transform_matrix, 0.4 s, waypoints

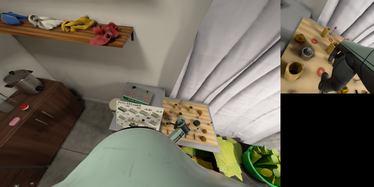R 405 -373 826, 0 0 -100, 81 -58 0, 27, tips 22 24 129, 22 87 131, 8 52 89, -13 49 80. Base. Camera 103 30 1767, 60 -6 -80, -7 -100 2
matrix: 0.580 0.814 0.002 0.405 0.814 -0.580 0.003 -0.373 0.004 0.000 -1.000 0.826; gripper: 0.027; thumb: 0.022 0.024 0.129; index: 0.022 0.087 0.131; middle: 0.008 0.052 0.089; ring: -0.013 0.049 0.080
base: 0.000 0.000 0.000

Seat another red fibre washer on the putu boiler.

matrix: 0.583 0.813 -0.002 0.400 0.813 -0.583 0.000 -0.374 -0.001 -0.002 -1.000 0.820; thumb: 0.023 0.024 0.129; middle: 0.008 0.052 0.090; ring: -0.013 0.049 0.079
base: 0.000 0.000 -0.001
